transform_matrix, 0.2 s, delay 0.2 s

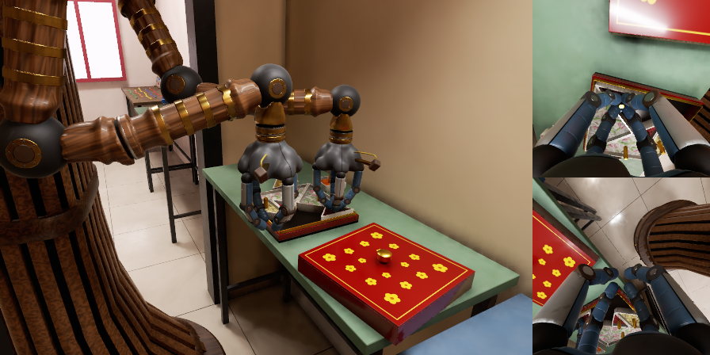R 372 -241 121, 0 0 -100, -31 95 0, 22, tips 0 -21 179, 21 0 179, 0 21 179, -21 0 179. L 608 -101 61, -1 1 -100, -37 -93 -1, 6, tips 0 13 178, 12 0 178, 0 -12 179, -13 0 178. Camera 164 -877 476, 28 89 -36, 95 -30 0
right matrix: -0.950 -0.312 -0.004 0.372 -0.312 0.950 0.000 -0.241 0.004 0.002 -1.000 0.121; gripper: 0.022; thumb: 0.000 -0.021 0.179; index: 0.021 0.000 0.179; middle: 0.000 0.021 0.179; ring: -0.021 0.000 0.179
left matrix: 0.929 -0.370 -0.009 0.608 -0.370 -0.929 0.011 -0.101 -0.012 -0.007 -1.000 0.061; gripper: 0.006; thumb: 0.000 0.013 0.178; index: 0.012 0.000 0.178; middle: 0.000 -0.012 0.179; ring: -0.013 0.000 0.178

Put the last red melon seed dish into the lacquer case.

right ring: -0.020 0.000 0.179
left matrix: 0.929 -0.370 -0.008 0.608 -0.370 -0.929 0.010 -0.101 -0.011 -0.007 -1.000 0.054; gripper: 0.000; thumb: 0.000 -0.011 0.162; index: -0.021 0.000 0.153; middle: 0.000 0.021 0.153; ring: 0.021 0.000 0.153
